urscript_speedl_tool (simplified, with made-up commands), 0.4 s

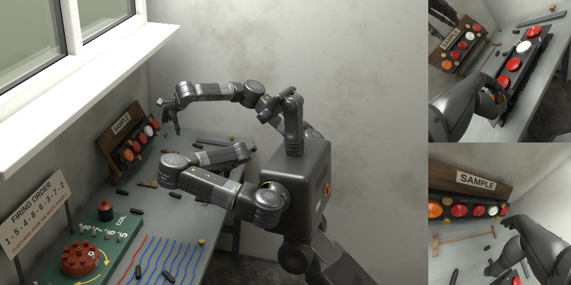R -160 898 1648, 0 100 0, -53 0 85, 96, tips 15 -15 121, 21 109 123, 4 109 124, -12 109 120, -28 107 101. L 45 1063 1493, -3 100 3, 70 4 -71, 15, tips 15 -31 124, 24 -62 125, 6 -61 125, -10 -40 64, -21 -39 58. Base. Camera 1132, 1 51 86, 100 -2 0

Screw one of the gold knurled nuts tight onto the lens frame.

right: speedl(in_tool([0.001, 0.000, 0.000, 0.00, 0.00, 0.00]), a=5)
right: rq_move(0)
right: set_thumb([0.000, 0.000, 0.000])
right: set_index([0.000, 0.000, 0.000])
right: set_middle([0.000, 0.000, 0.000])
right: set_ring([0.000, 0.000, 0.000])
right: set_little([0.000, 0.000, 0.000])
left: speedl(in_tool([-0.001, 0.000, -0.002, 0.00, 0.04, 0.73]), a=5)
left: rq_move(255)
left: set_thumb([0.001, -0.010, -0.006])
left: set_index([-0.001, 0.010, -0.004])
left: set_middle([0.000, 0.006, -0.003])
left: set_ring([0.000, 0.000, -0.008])
left: set_little([-0.001, 0.000, -0.006])
set_base([0.000, 0.000, 0.000])
